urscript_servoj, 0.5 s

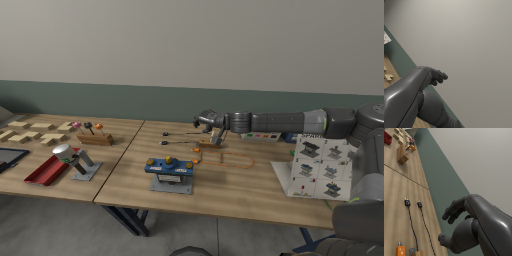R joints 108 60 -117 116 31 -28 56, 534 -190 1043, 47 6 -88, 70 58 42, 26, tips 15 26 124, 24 67 125, 6 67 125, -10 40 66, -21 39 60. L joints 25 120 34 141 -114 50 -20, 331 183 1449, 71 -70 -8, -70 -68 -20, 96, tips 15 12 123, 21 -106 124, 4 -106 125, -13 -107 122, -28 -104 102. Torso joints 327. Base. Head -15 38. Camera 82 -23 1430, 75 -20 -63, -26 -97 0
servoj([1.8869, 1.0498, -2.0500, 2.0289, 0.5459, -0.4898, 0.9767]) # right
rq_move(186) # right
set_thumb([0.015, 0.026, 0.124]) # right
set_index([0.024, 0.067, 0.125]) # right
set_middle([0.006, 0.067, 0.125]) # right
set_ring([-0.010, 0.040, 0.066]) # right
set_little([-0.021, 0.039, 0.060]) # right
servoj([0.4322, 2.0873, 0.5891, 2.4614, -1.9828, 0.8759, -0.3415]) # left
rq_move(0) # left
set_thumb([0.015, 0.012, 0.123]) # left
set_index([0.021, -0.106, 0.124]) # left
set_middle([0.004, -0.106, 0.125]) # left
set_ring([-0.013, -0.107, 0.122]) # left
set_little([-0.028, -0.104, 0.102]) # left
set_torso([0.327])
set_base([0.000, 0.000, 0.0000])
set_head([-0.2624, 0.6620])

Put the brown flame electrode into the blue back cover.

servoj([2.1735, 0.8724, -2.4159, 1.7045, 1.5691, -0.3328, 0.2855]) # right
set_ring([-0.010, 0.040, 0.067]) # right
servoj([0.4330, 2.0906, 0.5885, 2.4600, -1.9808, 0.8741, -0.3412]) # left
set_torso([0.326])
set_base([0.000, 0.000, 0.0003])
